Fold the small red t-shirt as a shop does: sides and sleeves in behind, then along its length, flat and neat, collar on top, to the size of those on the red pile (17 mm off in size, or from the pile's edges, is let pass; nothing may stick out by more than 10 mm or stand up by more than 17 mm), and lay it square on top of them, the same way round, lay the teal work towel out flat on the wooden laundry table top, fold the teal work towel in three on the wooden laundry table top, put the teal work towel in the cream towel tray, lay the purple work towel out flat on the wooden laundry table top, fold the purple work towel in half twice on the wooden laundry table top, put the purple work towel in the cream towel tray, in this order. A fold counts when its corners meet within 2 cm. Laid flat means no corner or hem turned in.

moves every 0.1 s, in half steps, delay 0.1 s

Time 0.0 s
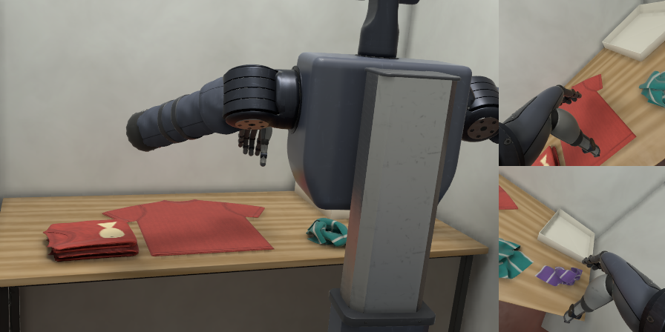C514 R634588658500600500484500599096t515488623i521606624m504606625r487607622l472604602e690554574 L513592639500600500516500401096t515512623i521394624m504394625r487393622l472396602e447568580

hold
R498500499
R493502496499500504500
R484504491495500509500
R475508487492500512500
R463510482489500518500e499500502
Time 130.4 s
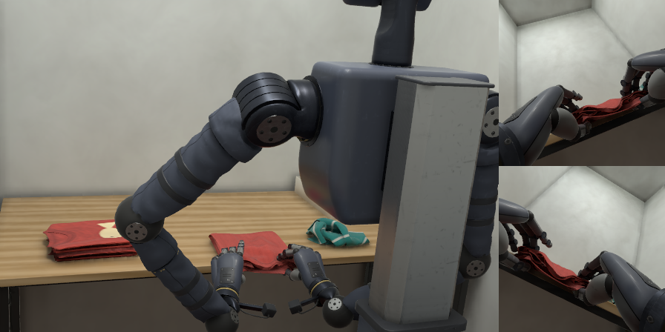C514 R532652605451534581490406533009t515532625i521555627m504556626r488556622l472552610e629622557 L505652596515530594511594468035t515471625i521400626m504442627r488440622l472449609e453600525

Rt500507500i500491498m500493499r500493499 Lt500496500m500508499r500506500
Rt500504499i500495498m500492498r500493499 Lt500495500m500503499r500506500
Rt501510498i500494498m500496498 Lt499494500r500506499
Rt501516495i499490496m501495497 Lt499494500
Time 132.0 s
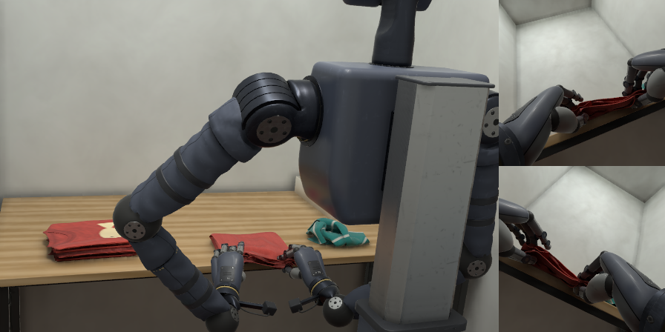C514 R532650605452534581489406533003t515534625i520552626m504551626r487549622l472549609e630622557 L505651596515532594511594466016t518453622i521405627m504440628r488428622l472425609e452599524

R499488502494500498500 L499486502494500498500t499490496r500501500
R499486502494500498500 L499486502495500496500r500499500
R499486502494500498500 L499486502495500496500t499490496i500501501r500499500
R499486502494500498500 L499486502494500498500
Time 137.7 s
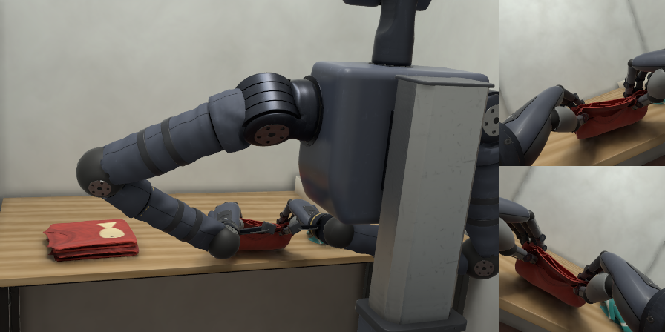C514 R529629614460572556477432570002t515534625i520551626m504551626r487548622l472549609e634621557 L502629605522566572523568430002t518453623i522432628m504441628r488443621l472425609e435575521

R491464525481500495500e474500534 L491464525479500494500
R490464528481500493500e471498540 L491464526481500493500
R490464528481500493500r500499500e466496541 L490466528481500493500i500506499
R491468526481500495500 L490466528483500495500
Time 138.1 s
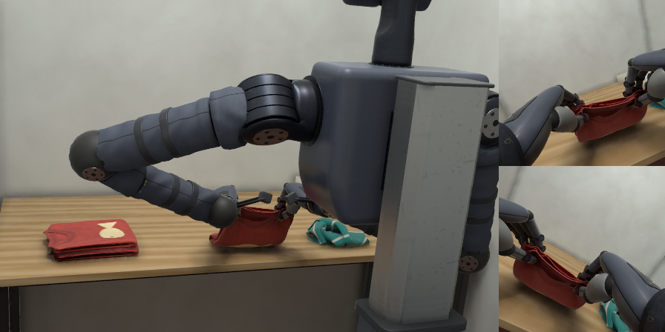C514 R527622619463581545474444579002t515534625i520551626m504551626r487548622l472549609e628620565 L500622610526575561526555421002t518454623i522432628m504441628r488443621l472425609e432568522

R493470527483500495500 L493470525485500496500
R495478519489500495500 L495478519488500497500
R497486512493500496500 L497486512493500496500i499506499
L498492506
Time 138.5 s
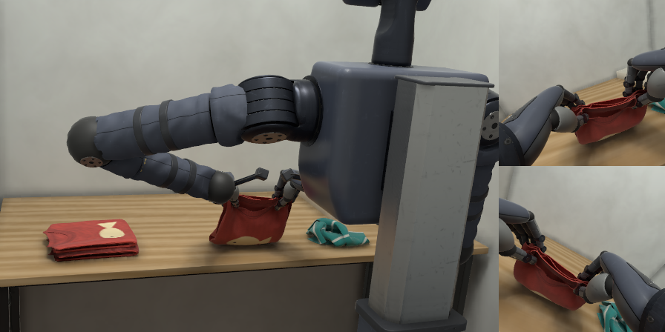C514 R526617623466586537472453584002t515534625i520551626m504551626r487548622l472549609e623619570 L499617614528579554528547416002t518454623i522433628m504441628r488443621l472425609e431563524

L499496502500500500500
R500498500
hold
Li500506499
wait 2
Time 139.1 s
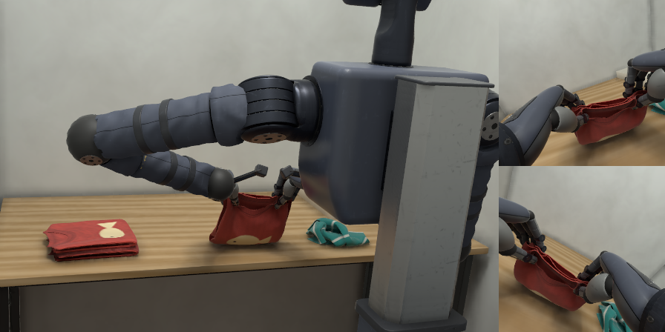C514 R526617624466586537472453584002t515534625i520551626m504551626r487548622l472549609e623619571 L499617615528579554528547416002t518454623i522433628m504441628r488443621l472425609e431563524

Li499507499
R500500500
R499500502 L498498501
R499498504500502500500 L497498503
R496494505 L496496505500502500500i499507499
R495492509500502500500 L497492510
R495490511500502500500 L495490511500502500500
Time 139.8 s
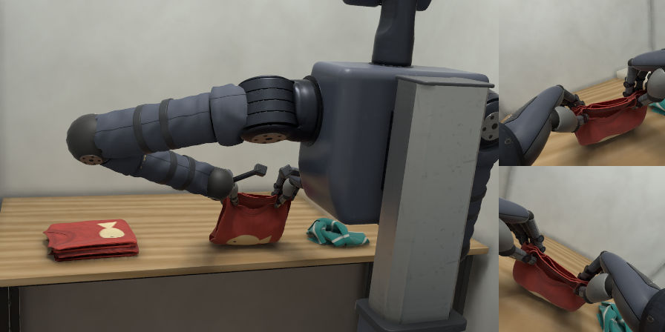C514 R526616624466586537473453584002t515534625i520551626m504551626r487548622l472549609e622619571 L498617615529579554527547416002t517454623i522434628m504441628r488443621l472425609e431562524

R494490513498504499500 L494490513498504499500
R492486514498504499500 L491488516
R489482518500504500500 L488484520500504500500
R488482520500506500500 L488484522500506500500
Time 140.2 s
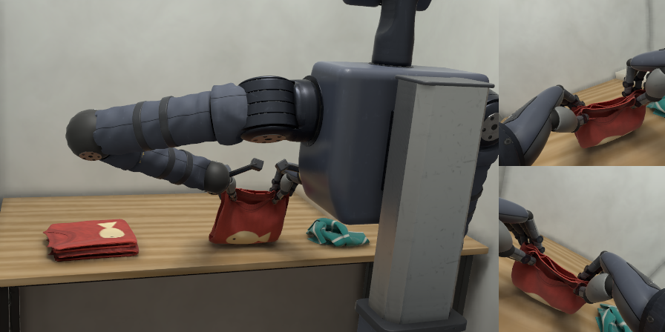C514 R524613628467587538475454585002t515534625i520551626m504551626r487548622l472549609e617619573 L497614619530580552525546415002t517455624i522434628m504441628r488443621l472425609e430560524

R486482521500506500500 L485482525500506500500
R482480520500506500500 L482480526500506500500i500507499
R480478519498506499500 L481478526500506500500e495468509
R480476521498508499500 L480478530500506500500e495458517
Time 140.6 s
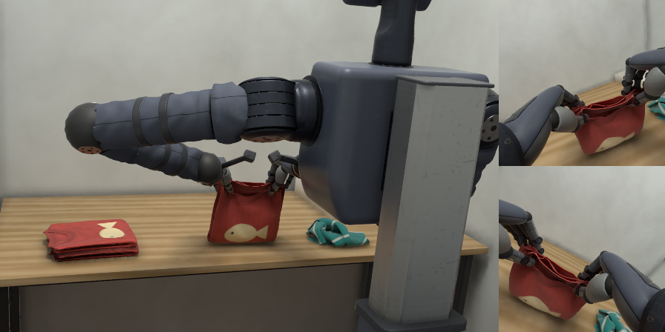C514 R521610632469587539478454586002t515534625i520551626m504551626r487548622l472549609e612618575 L494611623532580551522546414002t517455624i522434629m504441628r488443621l472425609e430557525

R480476521500510500500 L477478531498508499500e498450522
R478476519500510500500 L475478531498508499500e499454518
R475478516498510499500e461482523 L473476530499508502500e499460512
R470478512498512499500e460474535 L471478530498512501500e500468508
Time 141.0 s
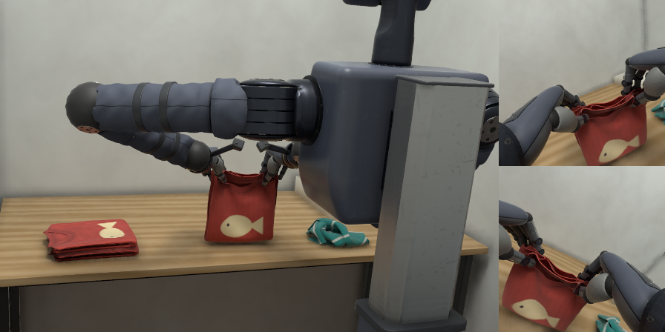C514 R517605636472587540484455588002t514534625i520551626m504551626r487548622l472549609e603615578 L489606630536580549517546413002t518455624i522434629m504442628r488443621l472425609e429547529

R464476511498514501500e456468540 L464476532498514499500e500472506
R462478510498516501500e452464539 L460476533498516499500e500474506
R460480510498516499500e451462534 L459478530498516499500e500482506
R461480506498514499500e452460531 L459480528498516499500
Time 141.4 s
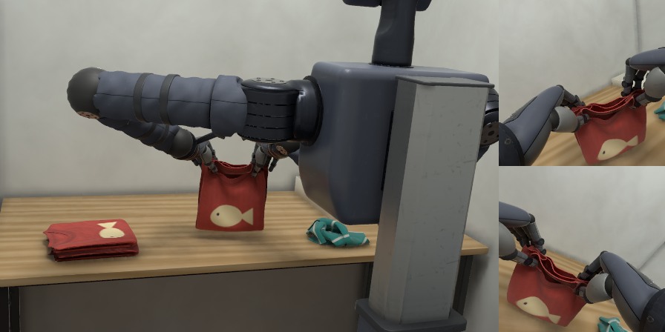C514 R510600639476588541493456590002t514534625i520551626m504551626r487548622l472549609e593609586 L482601637540581544508545411002t518455624i522434629m504442628r488443621l472425609e429541530

R468482504498514499500e458462526 L464480525498516499500
R477486502498516499500e464468519 L470484519498516501500
R487488501496512501500e472476513 L482486512496512501500
R498490501489506501500e484482512 L495488505492506500500e503486511
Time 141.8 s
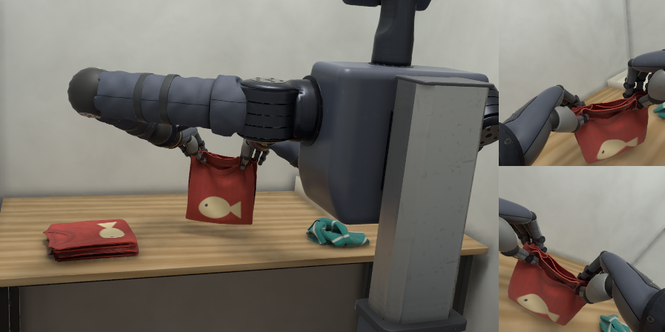C514 R503597640481588543503457590002t514534625i520551626m504551626r487548622l472549609e584601592 L474597642545581537497543410002t518455624i522434629m504442628r488443621l472425609e429542531

R501490502485500500500e494482515 L501490502487502501500e504470516
R506492502485498500500e498484516 L506492502483500502500e507460521
R508492502485498500500e500486516 L506492502483498502500
R508494502484498500500e500486516 L506492500484498500500
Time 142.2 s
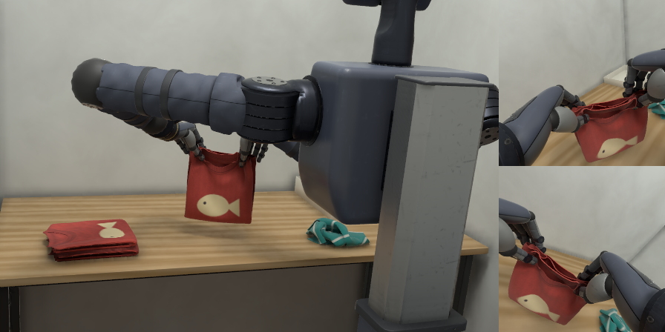C514 R503595640481592534505467594002t514534625i520551626m504551626r487548622l472549609e582597596 L474595642546585527494533406002t518455624i522435629m504442628r488443621l472425609e431534535

R508492502483498502500e502486517 L508492500484498500500
R508494500485500502500e504486516 L509494498483498502500
R510494501485500500500e504486516 L511494499483498502500e513466520
R512494501485498500500e504488516 L513494499483500502500e511474520
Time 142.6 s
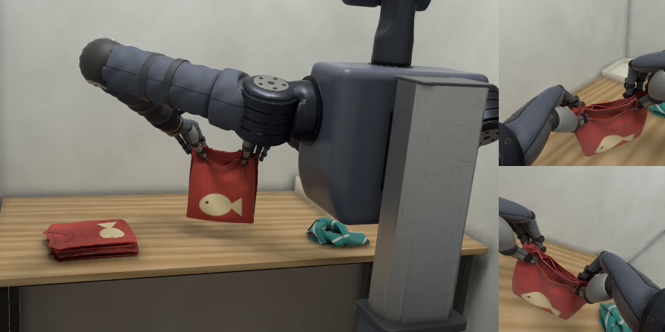C514 R504594640480595523505478597002t514533625i520551626m504551626r487548622l472549609e583593599 L475594642545588517496521402002t518455624i522435629m504442628r488443621l472425609e434526540

R512494501484498500500e507490514 L513494499483500502500e513474520
R512494501483498502500e507488514 L513494499483498502500e515472521
R513496499485500502500e508488515 L515496498483498502500
R513498499485500500500e508490515 L515498498483498502500
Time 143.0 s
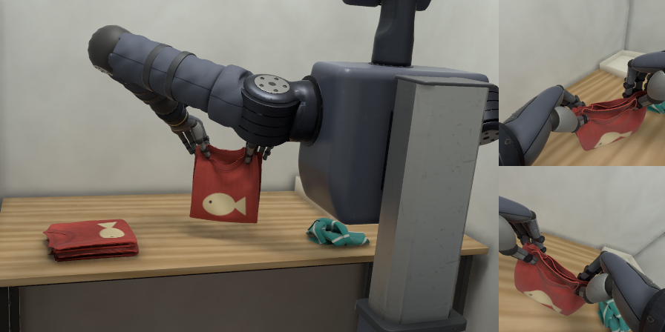C514 R506593640480597512504488599002t514533625i520551626m504551626r487548622l472549609e584592601 L478593641544589507496510401002t518455624i522435629m504442628r488443621l472425609e436522543

R515496500485498500500e510490515 L516498496487498501500
R515498500487496501500e515492514 L516498494494496500500e509486506
R515498498492494500500e519494513 L519498493496492501500e506484502
R518498496496492499500e525496515 L522498489498490501500e512474503
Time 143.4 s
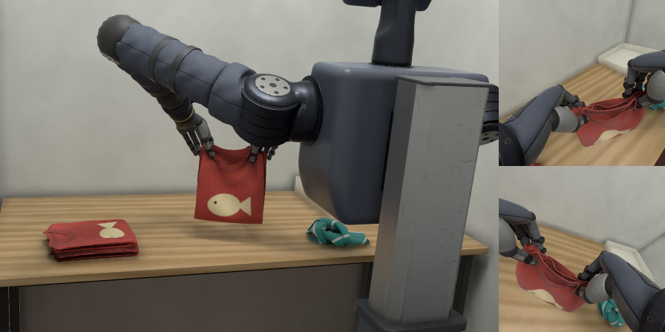C514 R509593639479598501502499600002t514533625i520551626m504551626r487548622l472549609e587590605 L481593640544590500500500400002t518455624i522435629m504442628r488443621l472425609e439516546

R522498494500490500500e531498515 L524498488500492500500
R527498493500490500500e536500514 L527498485500492500500
R529498491500490500500e537498516 L531498484500490500500e521462506
R531498492500490500500e544494520 L534498482500490500500e513478499
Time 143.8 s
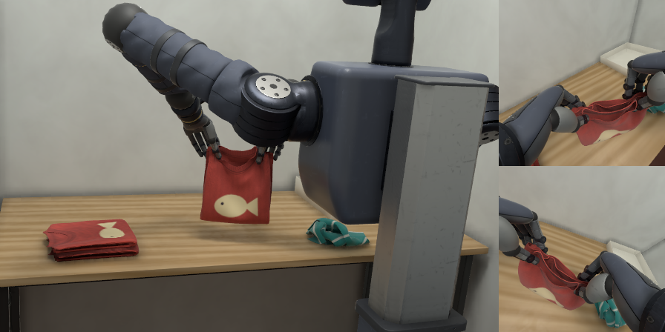C514 R514592638479598499495500600002t514533625i520551626m504551626r487548622l472549609e595589609 L487593637544590503507500400002t518455624i522435629m504442628r488443621l472425609e443508548

R534498490498490499500e548488523 L535498478500490500500e505488497
R534498489498490499500e550486522 L535498476498492499500e499496496
R537498487500490500500e552486520 L539498477498492499500e486516492
R541498486500490500500e554488517 L542500476500490500500e475540487
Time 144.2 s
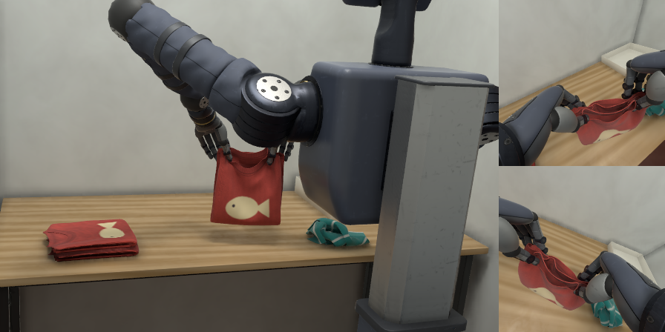C514 R521592636479598498488500599002t514533625i520551626m504551626r487548622l472549609e603587612 L493592633543590505512500401002t518455624i522435629m504442628r488443621l472425609e444507547

R543498485498490499500e552496508 L544500477502490499500e472550488
R544500483498490499500 L544500475501490498500e475548491
R546500483500490500500 L545498473500490500500e482544497
R545500485500490500500 L545498473500490500500e491536504
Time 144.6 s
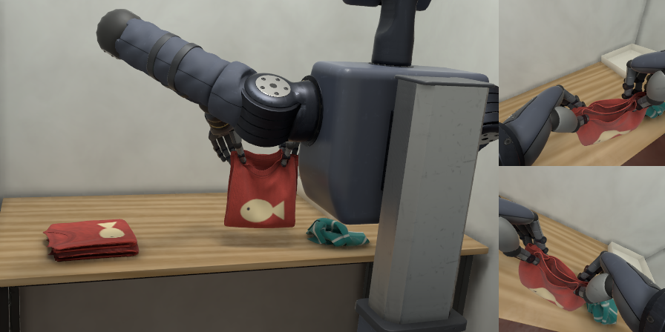C514 R531592632480598496480500598002t515533625i520551626m504551626r487548622l472549609e617587614 L504592627543590509520500402002t517455624i522435629m504442628r488443621l472425609e438518545

R543498487500492500500 L544498475500492500500
R541500486498492499500 L540500476500494500500
R537500487498492499500 L537500479500494500500
R532500488500494500500 L534500480500494500500
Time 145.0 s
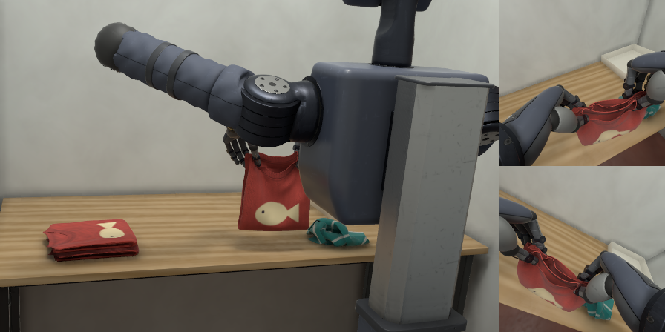C514 R540592629480598494474500596002t515533625i520551626m504551626r487548622l472549609e626588612 L513592622542590512526500403002t517455624i522435629m504442628r488443621l472425609e438522547

R528498489500496500500 L530500481500496500500
R525500492501496498500 L525500484500496500500
R521500493501496498500 L520500487500496500500
R516500494500496500500 L517500490
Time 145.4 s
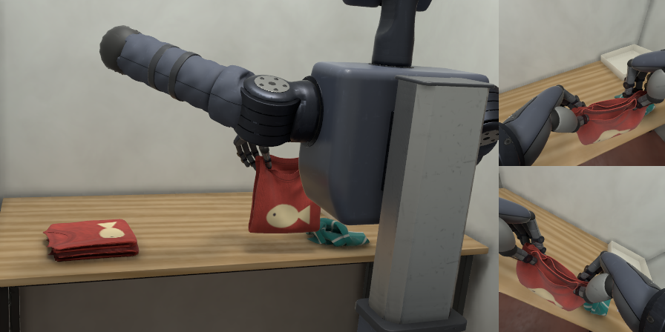C514 R546592627480598494471500596002t515533625i520551626m504551626r487548622l472549609e631589611 L519592619542590513530500405002t517455624i522435629m504442628r488443621l472425609e440523551

R514500495 L513500491498498499500
R509500496498498499500 L510500494
R505498497 L505500497
hold
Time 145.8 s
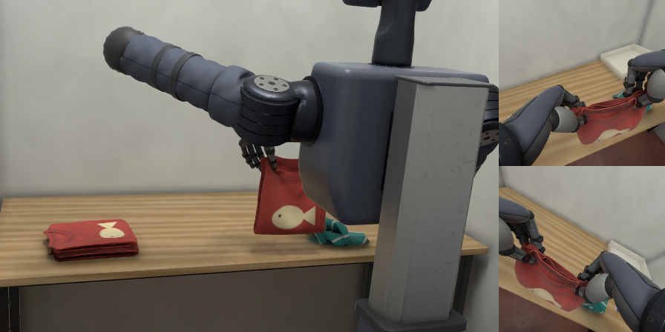C514 R549592626480598493469500595002t515533625i520551626m504551626r487548622l472549609e634589610 L521592617542590513531500405002t517455624i522435629m504442628r488443621l472425609e441523552

R500500500
hold
hold
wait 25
B501500502
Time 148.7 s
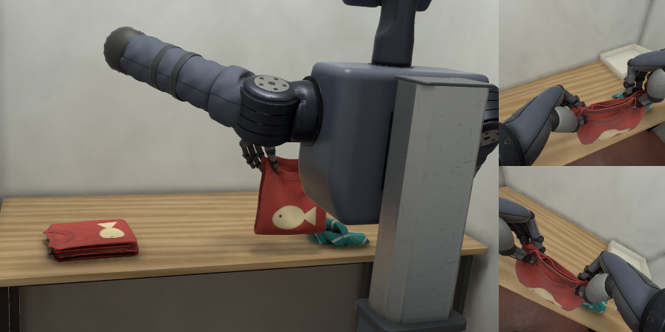C514 R549592626481598493469500595002t515533625i520551626m504551626r487548622l472549609e634589610 L521592617542590513531500405002t517455624i522435629m504442628r488443621l472425609e441523552

B504500509
L500500500 B509500519
B513500529
R495502503500500500500 L496502501500498500500 B517501537
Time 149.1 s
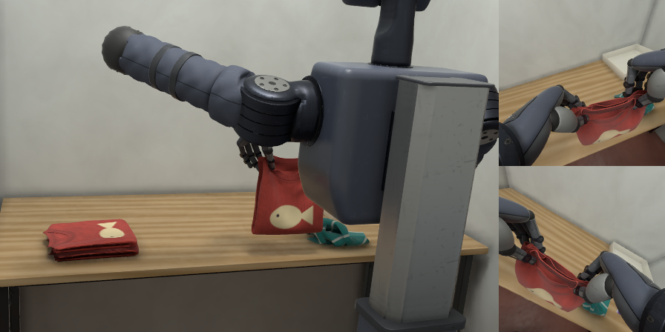C514 R546592627481598493466500594002t515533625i520551626m504551626r487548622l472549609e631589614 L518592617541590514534500406002t517455624i522435629m504442628r488443621l472425609e439523551

R496500501 B521501545
B525501552
B529501559
B531502566
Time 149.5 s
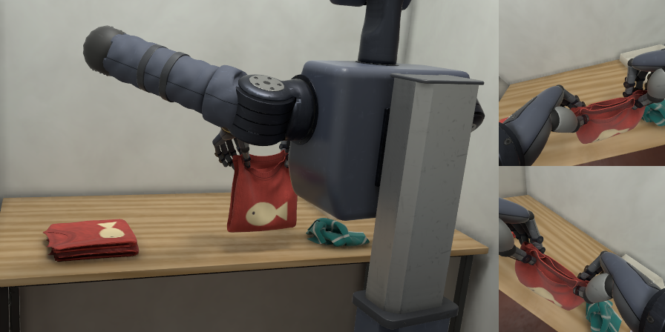C514 R524592632482598490452500588002t515533625i520551626m504551626r487548622l472549609e607589634 L498592618538590521548500412002t517455624i522435629m504442628r488443621l472425609e429523539

B534502572
R496500499 L496500499 B536502575
B537503578
B538503581
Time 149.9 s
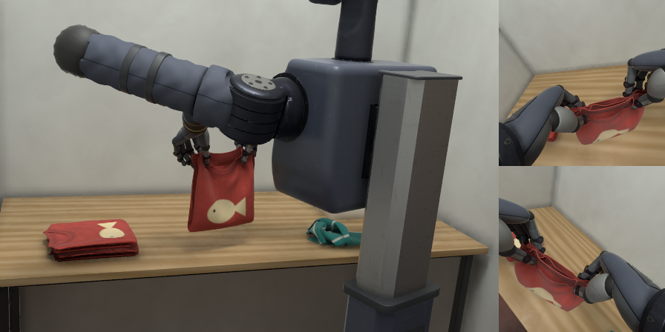C514 R492592633484598486434500575002t515533625i520551626m504551626r487548622l472549609e572589654 L471592614533590529566500425002t517455624i522435629m504442628r488443621l472425609e421523520

B539503580
B539503580
R501500498 L501500498 B538503581
B537503578
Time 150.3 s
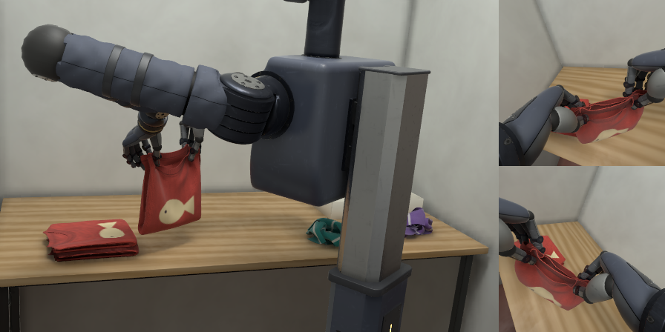C514 R458592626488598483418500557002t516533626i520551626m504551626r487548622l472549609e530589665 L441592602525590536582500443002t517455624i522435629m504442628r488443621l472425609e416523499

B536503575
B534503570
B531502565
B528502558
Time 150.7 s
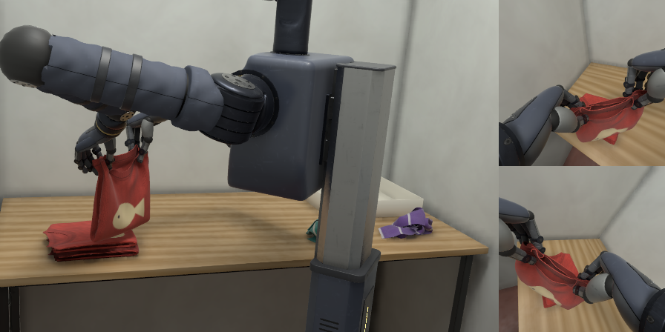C514 R429592612493598481407500537002t516533626i520551626m504550626r487548622l472549609e491589667 L418592585516590541593500463002t517455624i522435629m504442628r488443621l472425609e416523480

B525502553
L502498501 B522502545
R502498501 L502498501 B518501536
B514501527
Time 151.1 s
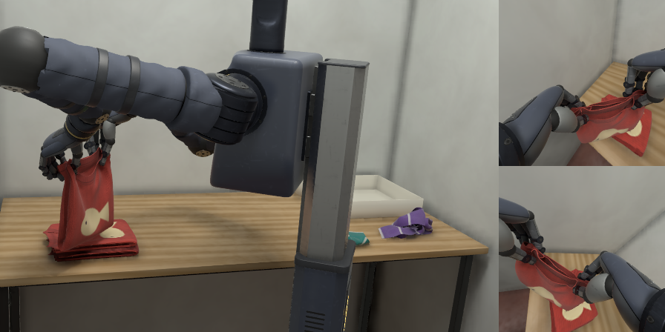C514 R411592599496598480403500523002t516533626i520551626m504550626r487548622l472549609e467589663 L404592571510590543598500478002t517455624i522435629m504442628r488443621l472425609e418523468

L503498503 B509501520
R503498503 B505501512
hold
hold
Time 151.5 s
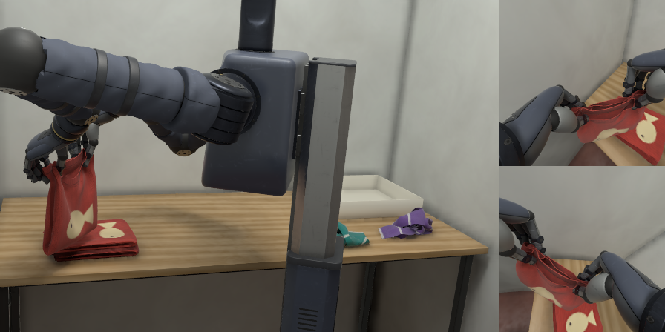C514 R405592595497598480402500518002t516533626i520551626m504550626r487548622l472549609e460589662 L400592567508590543598500482002t517455624i522435629m504442628r488443621l472425609e419523465

R502500501 L501500502
hold
hold
hold
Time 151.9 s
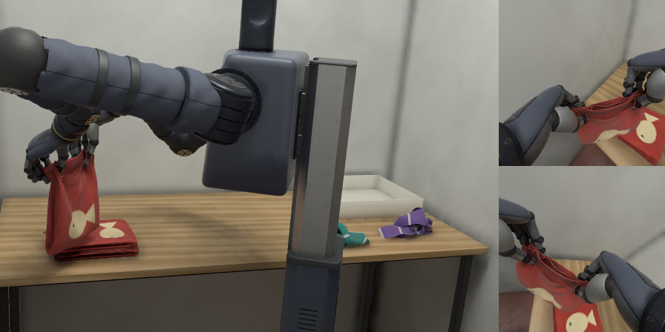C514 R406592595496598479402500518002t516533626i520551626m504550626r487548622l472549609e460589662 L401592567508590543598500483002t517455624i522435629m504442628r488443621l472425609e419523465

hold
B500500500
hold
hold
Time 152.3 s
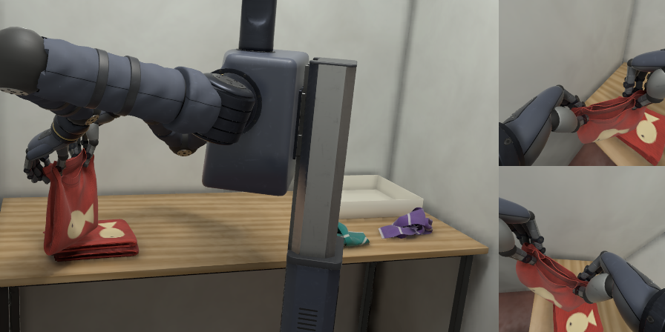C514 R406592595497598479402500518002t516533626i520551626m504550626r487548622l472549609e460589662 L401592567508590543598500483002t517455624i522435629m504442628r488443621l472425609e419523465

hold
hold
R501500502 L501500502
R503500505500498500500 L503500505500498500500
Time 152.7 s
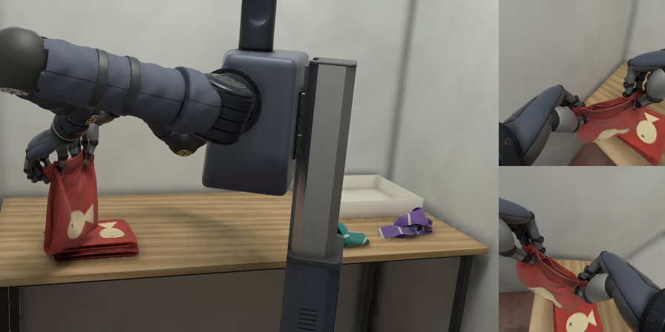C514 R406592595497598480402500518002t516533626i520551626m504550626r487548622l472549609e460589662 L401592567508590543598500483002t517455624i522435629m504442628r488443621l472425609e418523465

R504500509 L506500508
R505500514500496500500 L509500511500496500500
R505498518501494498500 L512500516501494498500
R507498521501494498500 L515498521501494498500
